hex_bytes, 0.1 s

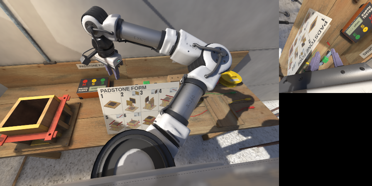R -125 337 366, 2 100 7, -82 -2 57, 36. Base. Camera 648, 0 80 60, 100 0 0

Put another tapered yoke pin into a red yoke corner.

69D72C86A8007D17F1ACF800800800
